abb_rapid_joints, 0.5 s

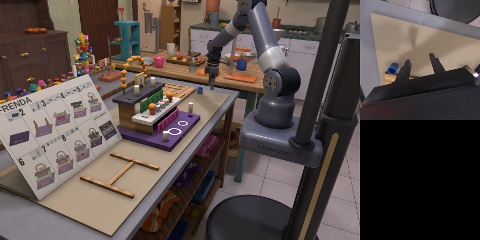R joints 38 46 81 0 53 112, 447 -306 102, 0 0 -100, -50 87 0, 51. Torso joints 502. Base. Camera 0 1111 595, 37 -82 -44, -90 -42 4
MoveAbsJ [38.3,45.9,80.9,0.0,53.0,111.8], vmax, fine, tool0;
g_MoveTo 50.5;
Set_torso [501.7];
Set_base [0.0,0.0,0.0];

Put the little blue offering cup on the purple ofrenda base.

MoveAbsJ [38.2,45.8,81.0,0.0,52.9,111.9], vmax, fine, tool0;
Set_base [-0.1,-83.4,-0.1];
